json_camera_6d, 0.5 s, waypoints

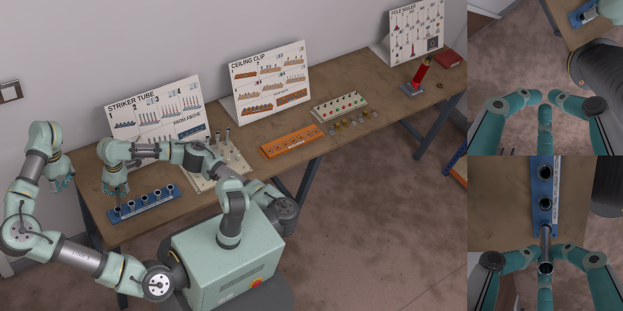R -425 130 1794, -11 62 77, 3 78 -62, 12, tips 0 -14 146, 13 7 146, -12 7 146. L -537 92 1517, -11 62 78, 85 -35 40, 9, tips 0 13 147, 11 -6 146, -11 -6 147. Base. Camera 1687, 11 -62 -78
{"right": {"position": [-0.425, 0.130, 1.794], "rotation": [0.994, 0.046, 0.103, 0.029, 0.781, -0.624], "gripper": 0.012, "thumb": [0.000, -0.014, 0.146], "index": [0.013, 0.007, 0.146], "middle": [-0.012, 0.007, 0.146]}, "left": {"position": [-0.537, 0.092, 1.517], "rotation": [-0.519, -0.704, 0.484, 0.847, -0.349, 0.401], "gripper": 0.009, "thumb": [0.000, 0.013, 0.147], "index": [0.011, -0.006, 0.146], "middle": [-0.011, -0.006, 0.147]}, "base": [0.000, 0.000, 0.000]}

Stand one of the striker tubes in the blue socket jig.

{"right": {"position": [-0.431, 0.142, 1.802], "rotation": [0.993, 0.040, 0.110, 0.037, 0.785, -0.618], "gripper": 0.000, "thumb": [0.000, -0.002, 0.140], "index": [-0.004, 0.000, 0.137], "middle": [0.003, -0.002, 0.137]}, "left": {"position": [-0.536, 0.091, 1.518], "rotation": [-0.519, -0.705, 0.484, 0.847, -0.348, 0.402], "gripper": 0.010, "thumb": [0.000, 0.014, 0.146], "index": [0.012, -0.007, 0.146], "middle": [-0.012, -0.007, 0.146]}, "base": [0.000, -0.001, 0.000]}
